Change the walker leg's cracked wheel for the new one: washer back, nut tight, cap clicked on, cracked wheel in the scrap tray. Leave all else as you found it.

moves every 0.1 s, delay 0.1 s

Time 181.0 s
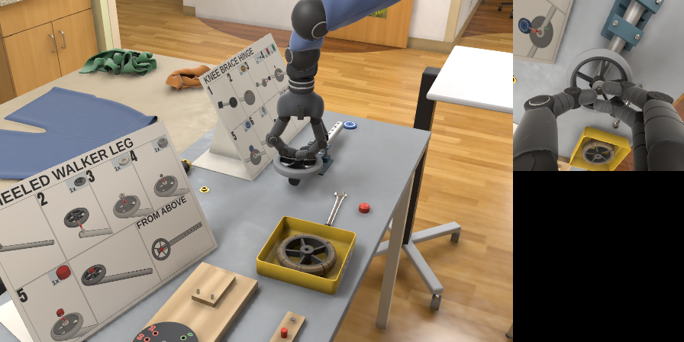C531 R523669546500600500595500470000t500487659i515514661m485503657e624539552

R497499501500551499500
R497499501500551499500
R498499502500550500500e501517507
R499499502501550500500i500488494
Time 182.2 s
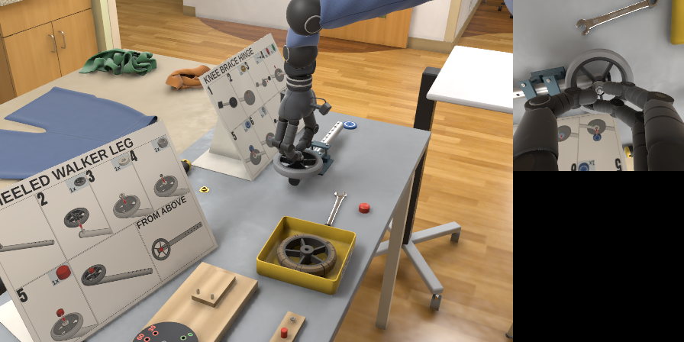C531 R523669550500600499418500443000t500487659i515515662m485503657e627555560

R502498500501551499500e503514505
R503499499500550500500
R504499498500549500500e504511504
R504498496500549500500e503509503
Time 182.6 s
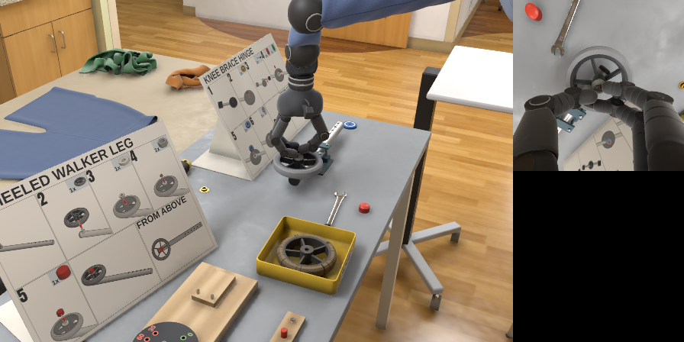C531 R524669551500600500401500511000t500487659i515513660m485503657e630560562

R503498494500549499500e501510503
R503498493500548499500t500508495i500490496e501511503
R501498493500539500500e500509502
R500498493500521500500
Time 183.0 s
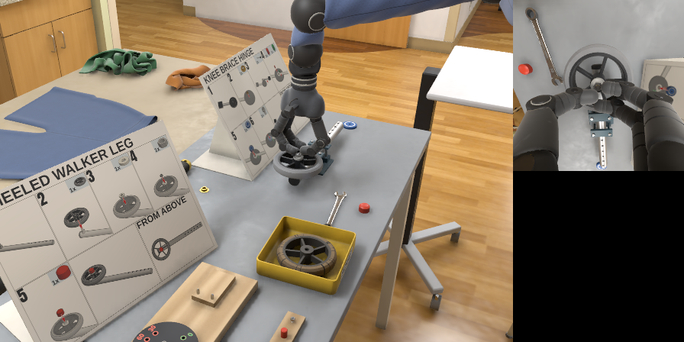C531 R526669551500600500423500564000t500489658i515513660m485503657e631563563

R498498494500506500500
hold
hold
R497497494t500504496i500492496m500501500
Rt500497498i500499498m500508502e497494498
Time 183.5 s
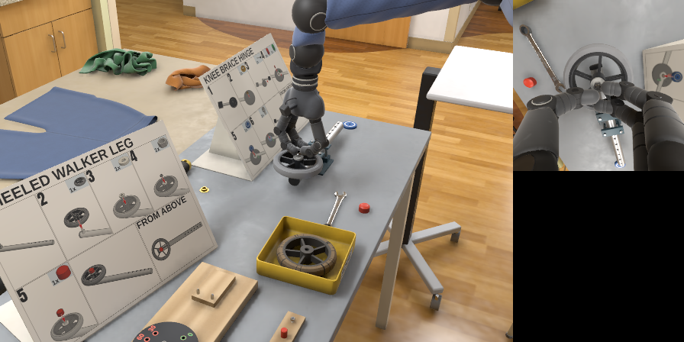C531 R526669551500600500427500569000t500490658i515513660m485504657e631564563

R497496494t500489501i500507499m500512502e495488496
R498494492t500485503i500511500m500518503e497486496
R500485488501497501500t500485504e500476493
R506478484502494501500t500492501e505463489
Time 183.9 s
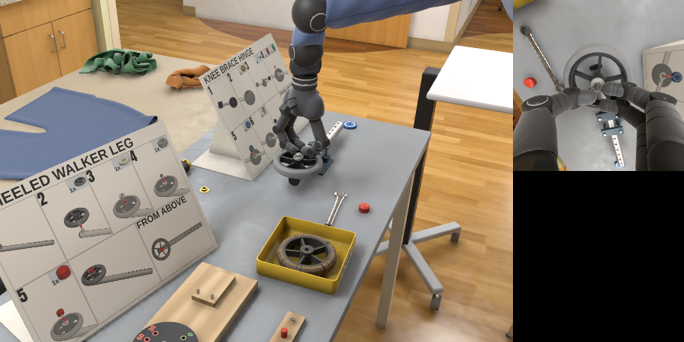C531 R525668549500600499427500568018t500479659i515520659m485518659e631556561

R516480472502491502500t500498499e514464490
R524488458502488502500e520479496
R528495451502487502500t500501499e519492500
R527500449501486501500e512497500
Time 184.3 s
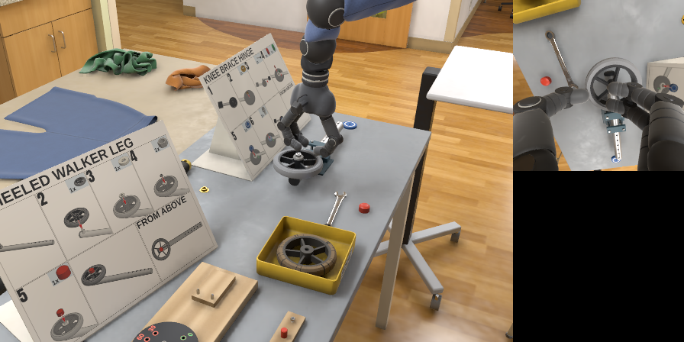C531 R534661534496600503417495555026t500474659i515523660m485523660e638545558

R525509451500486499500e506502502
R522521456499486498500e498509503
R514536471497486497500e490518505
R506545486497488496500e485528508
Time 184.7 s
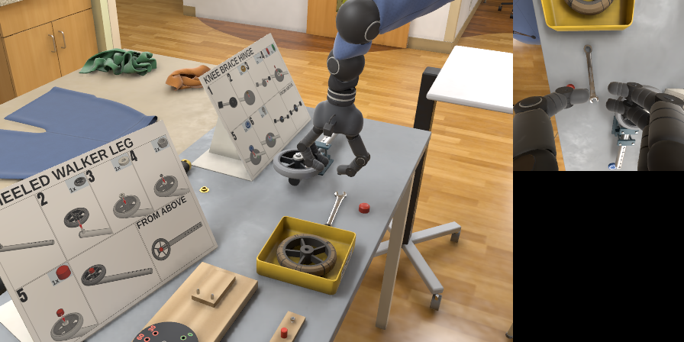C531 R544670517497600503407496537026t500475658i515523660m485523660e637547559

R501543496497492497500e487536510
R501534498498495499500
R501517499
R501504498
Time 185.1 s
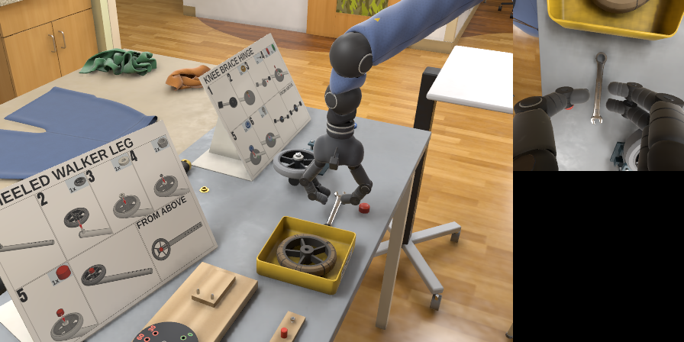C531 R544684517500600500404500529026t500475658i515523660m485523660e633557562

hold
hold
hold
hold
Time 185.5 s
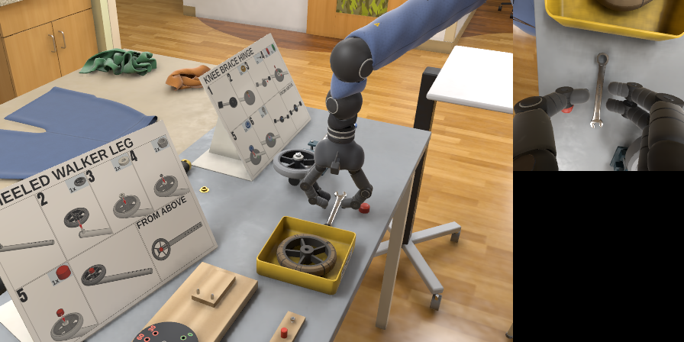C531 R544685516500600500404500529026t500475658i515523660m485523660e633558562

hold
R501506503501502500500
R501513506t500502499i500499499m500498499
R501516504500502499500t500502500i500498500m500498500
R501513501t500502499m500498499
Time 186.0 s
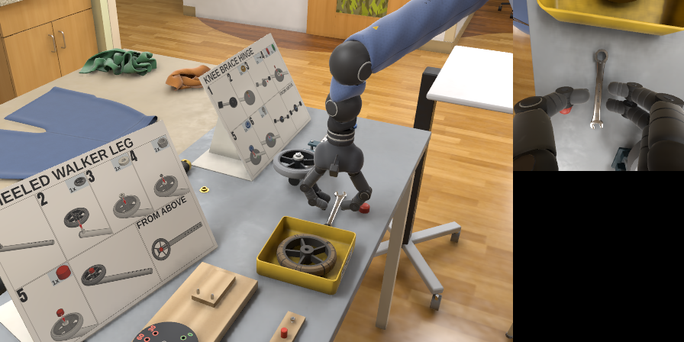C531 R544689519500600500405500532023t500476658i515523659m485522660e632561562

R501508498t500504498i500496499m500496498
Rt500499500i500501500m500500501
Rt500501500i500499500m500499500
R500498499t500499502i500501501m500501501
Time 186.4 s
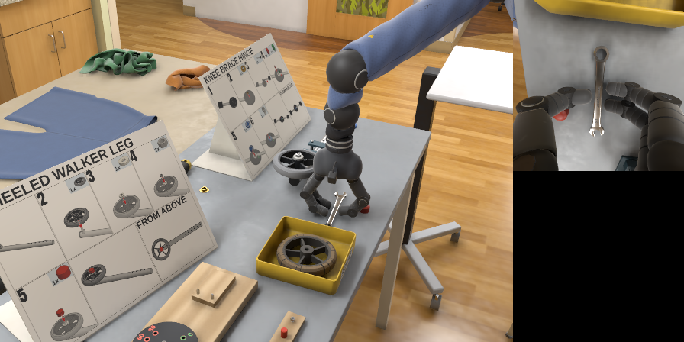C531 R544692518501600500405501532020t500478657i515521659m485521659e632562563

Rt500503502i500497501m500496501
Rt500504501i500496501
Rt500505500i500495500m500495500
Rt500504500i500495500m500494500
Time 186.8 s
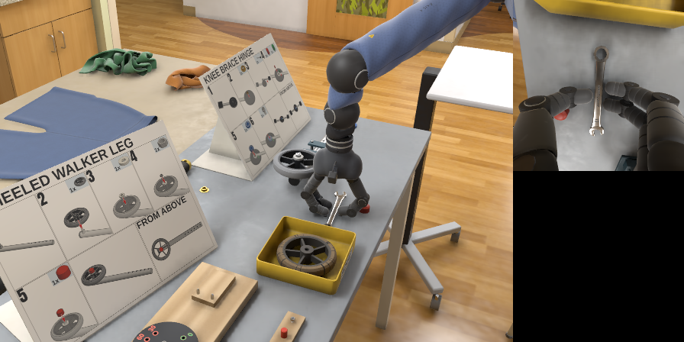C531 R544692519501600500405500532013t500481659i515518660m485517660e632562563

Rt500503500i500495500m500495500
Rt500503500i500495500m500495500
Rt500504500i500495500m500494500
Rt500499500i500495500m500499500
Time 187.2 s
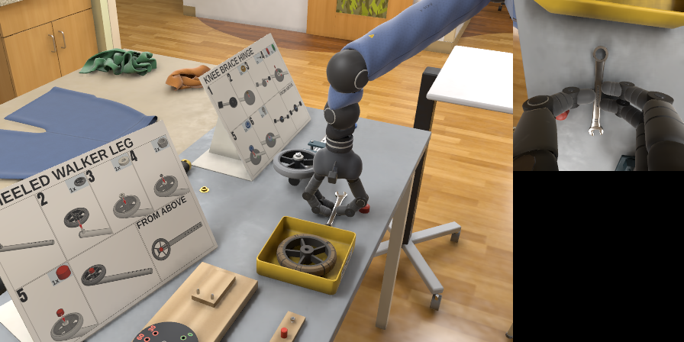C531 R544692519501600500405500532005t500484660i515512661m485512662e632562563

Rt500501498i500499499m500498498
Rt500504496i500497497m500496496
Rt500508495i500496496m500495496
Ri500495497m500494497
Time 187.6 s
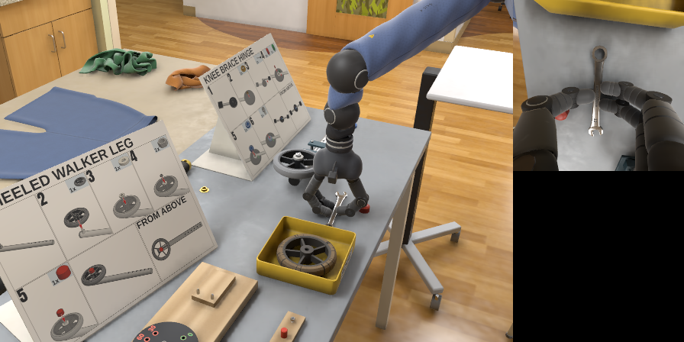C531 R544692519501600500405500532006t500483659i515512660m485512660e632562563

Rt500508496
hold
hold
R500489499i500494497
R500479499e507490499
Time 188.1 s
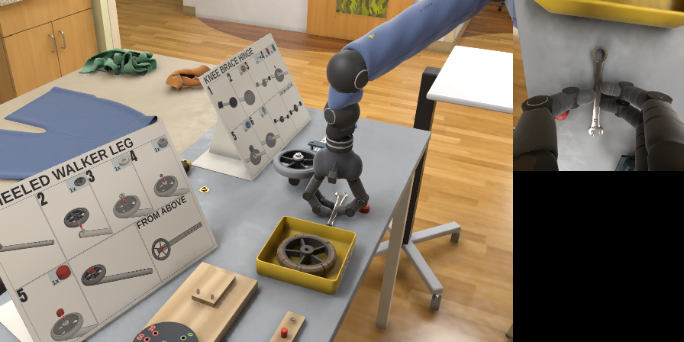C531 R544692519501600500405501532006t500484659i515512660m485512660e632562563

R500465499e510482497
R500458498500497500500e511477495
R500462499500486500500e510479495
R500472499500476500500e507484496
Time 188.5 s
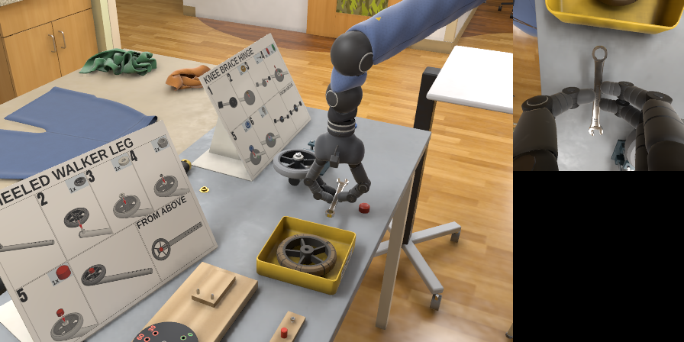C531 R544677519500600500404500528005t500484659i515512660m485512660e636553561

R499478500500470500500e504487496
R498479501500469500500e504487496
R499480503500469500500e505488496
R498480506500469500500e505488496
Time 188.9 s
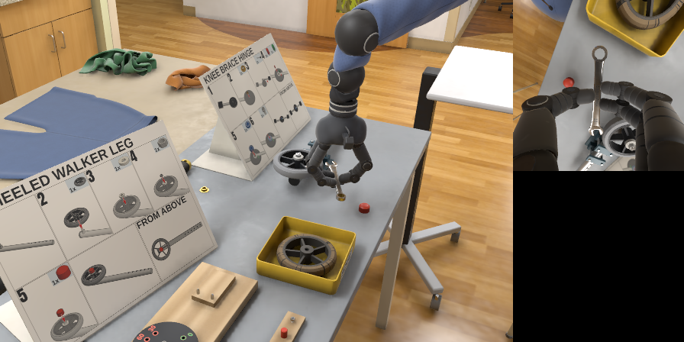C531 R544668520499600500402500480005t500484659i515512660m485512660e639546559

R497483510500469500500e505491497
R496486513500469500500e503492497
R496490516500469499500e502494498
R495493517500469500500e501495498
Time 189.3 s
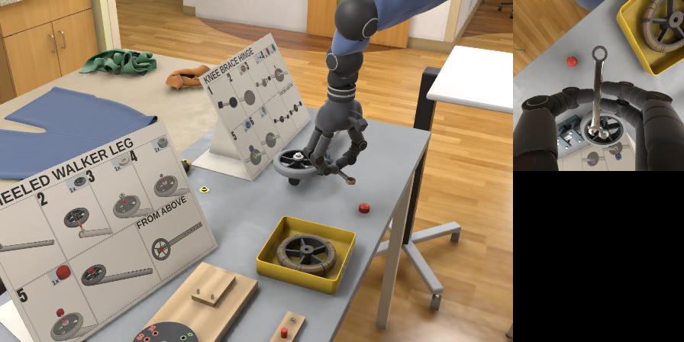C531 R542662525500600500421500439005t500484659i515512660m485512660e640542558

R494496518500469500500e501497499
R494497518500469500500e500497499
R495499518500469500500e499498499
R495500518501470501500e498499499
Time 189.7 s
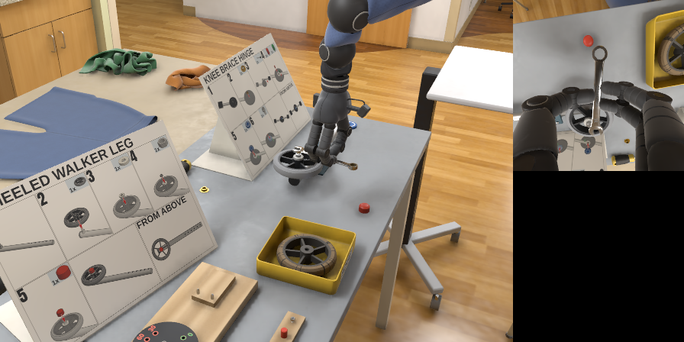C531 R540661533500600499456499410005t500484659i515512660m485512660e640540557

R495503517501469501500e497500500
R495505516500469500500e495501500
R496510513500470500500e494503500
R497515509500473501500e496514505
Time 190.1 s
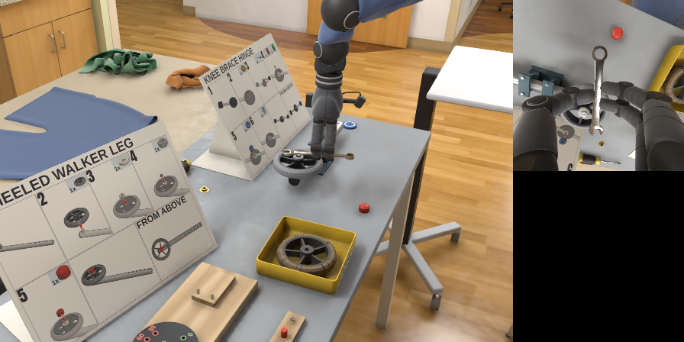C531 R538664540501600499493499400005t500484659i515512660m485512660e638540556

R498517505501484501500e499524510
R500517502e499524510
R500510499501499500500e499513505
R500502498e500505502
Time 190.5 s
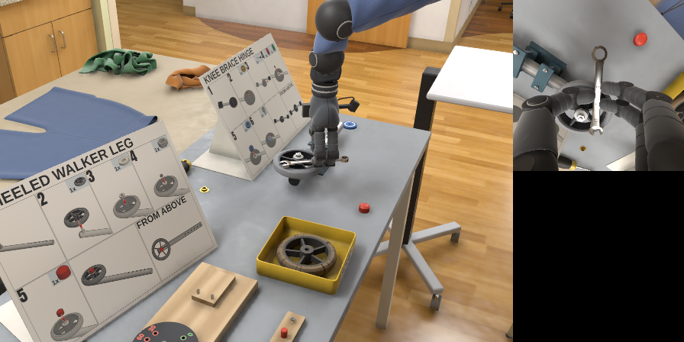C531 R537671542500600500513500401005t500484659i515512660m485512660e637547559

Re500503501
hold
hold
hold
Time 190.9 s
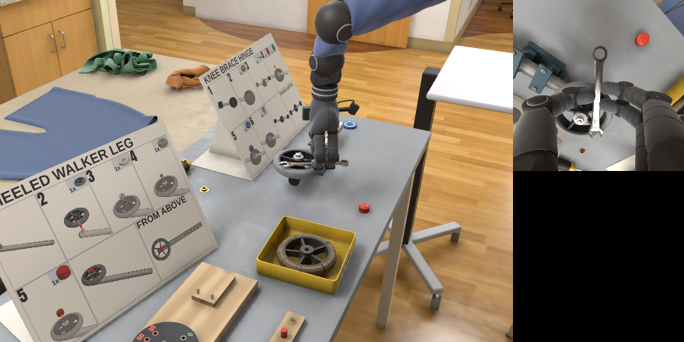C531 R537671542500600500513500401005t500484659i515512660m485512661e637547559

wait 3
Rt500504498i500497499m500497499
Rt500501500i500499500m500499500
R500498498t500498500i500502500m500502500
R500497498t500497500i500503500m500503500
Rt500495500i500505500m500505500
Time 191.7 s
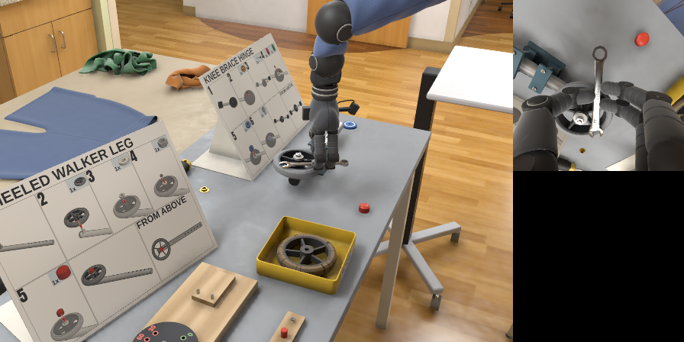C531 R537671542500600500513500401008t500482659i515513660m485513661e637547559

R501497499t500491500i500510500m500510500
R507497500t500494500
R513496501
R518499502500499501500
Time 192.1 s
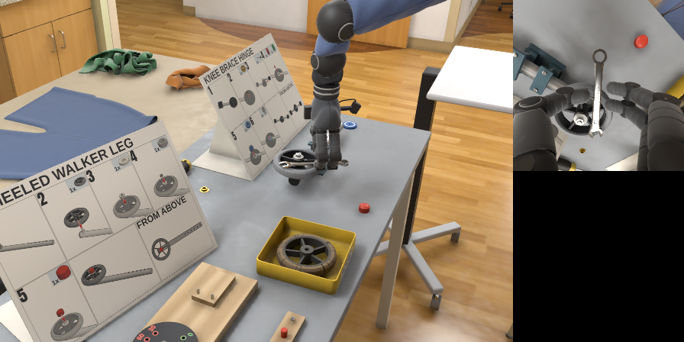C531 R540670543500600500514500401025t500475659i515523660m485523661e640547559

R519502502
R513507501t500500499m500500499
R505509499e500505502
R500507498
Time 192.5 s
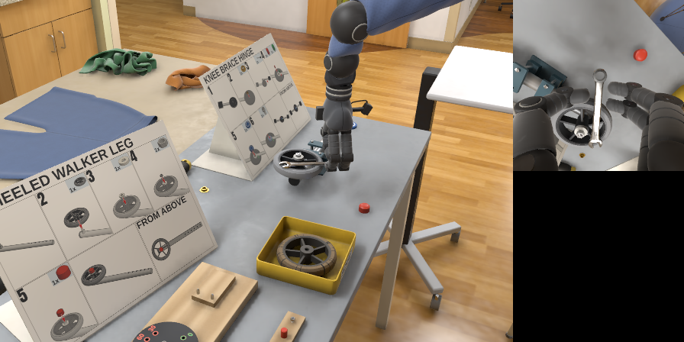C531 R545673544499600500514500401025t500475658i515523660m485523660e645549561

hold
hold
hold
hold
